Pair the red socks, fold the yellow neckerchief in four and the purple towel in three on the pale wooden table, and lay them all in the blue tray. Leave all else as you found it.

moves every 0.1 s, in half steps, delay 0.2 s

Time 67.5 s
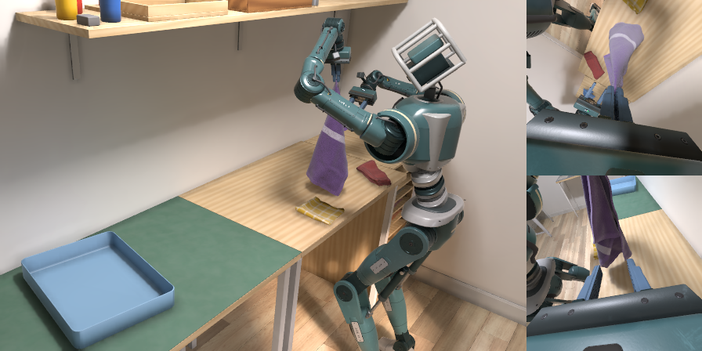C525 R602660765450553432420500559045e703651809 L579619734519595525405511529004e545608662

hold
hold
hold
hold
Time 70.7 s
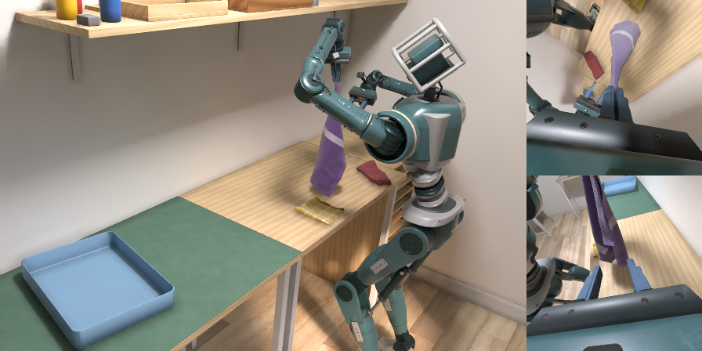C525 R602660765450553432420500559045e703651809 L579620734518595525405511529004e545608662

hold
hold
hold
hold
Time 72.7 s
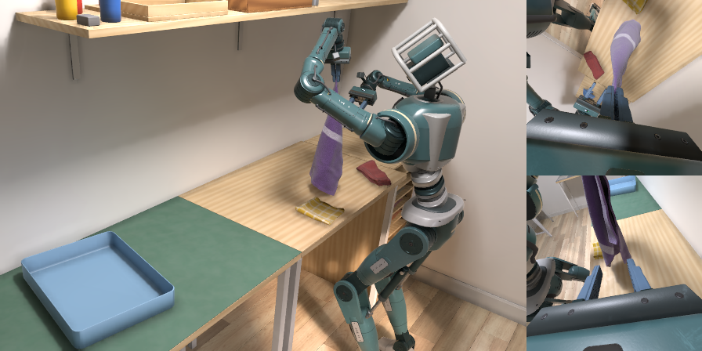C525 R602660765450553432420500559045e703651809 L579620734518595525405511529004e545608662

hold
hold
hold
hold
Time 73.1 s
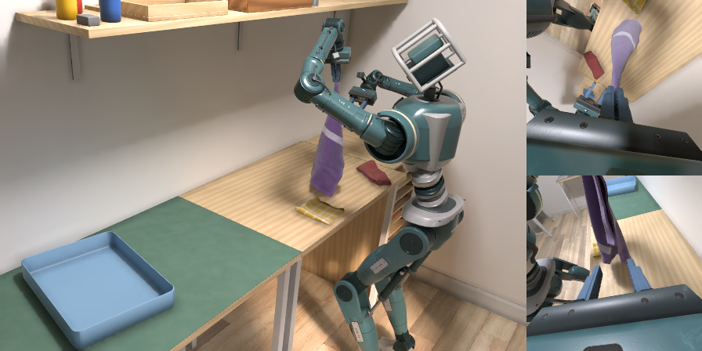C525 R602660765450553432420500559045e703651809 L579620734518595525405511529004e545608662

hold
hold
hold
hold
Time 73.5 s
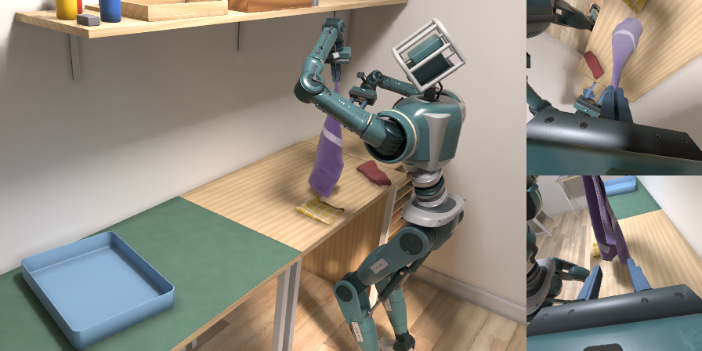C525 R602660765450553432420500559045e703651809 L579620734518595525405511529004e545608662

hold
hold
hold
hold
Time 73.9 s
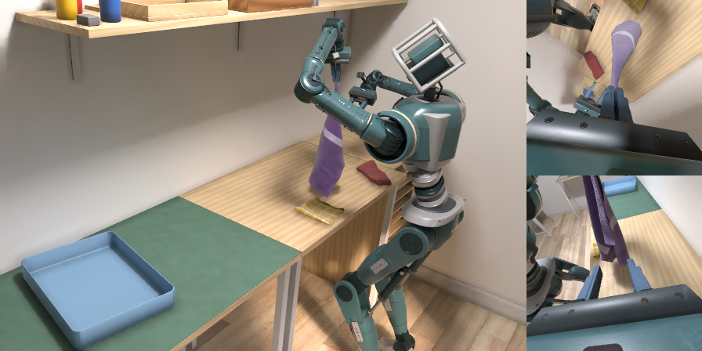C525 R602660765450553432420500559045e703651809 L579620734518595525405511529004e545608662

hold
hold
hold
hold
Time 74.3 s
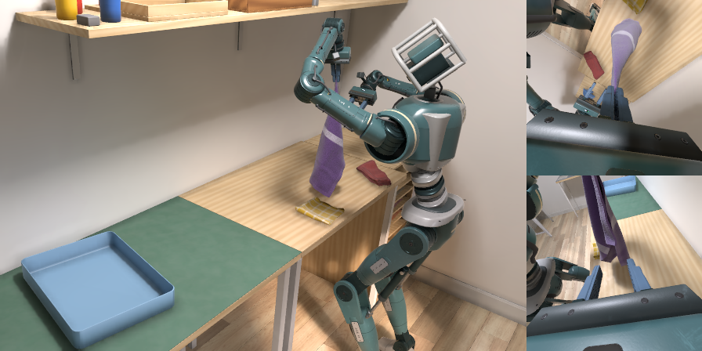C525 R602660765450553432420500559045e703651809 L579620734518595525405511529004e545608662

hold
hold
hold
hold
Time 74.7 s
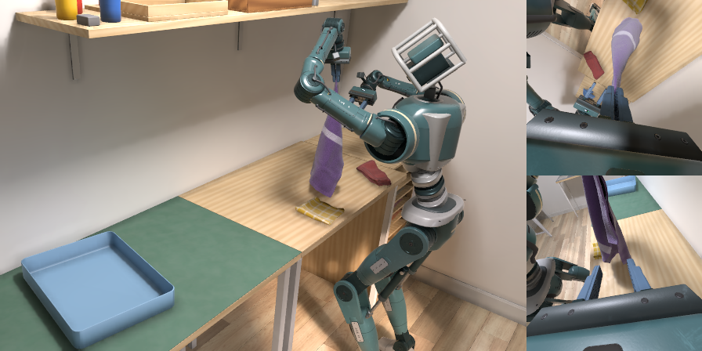C525 R602660765450553432420500559045e703651809 L579620734518595525405511529004e545608662

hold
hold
R481498485495486503497
R464498468491474504500
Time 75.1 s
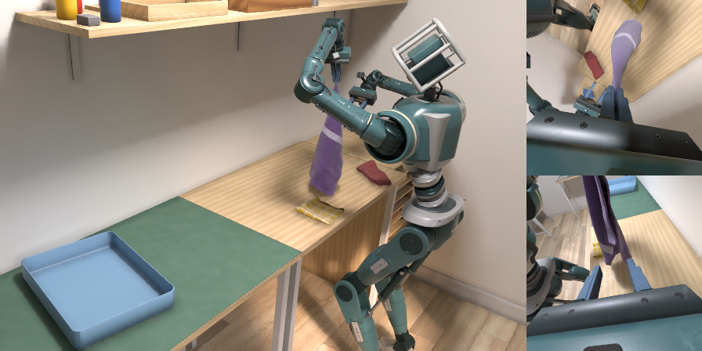C525 R602660765450553432420500559045e703651809 L579620734518595525405511529004e545608662

R458500465489470505500
R463502465490472507500e429516501
R471508463494480505500
R475512463496490502500
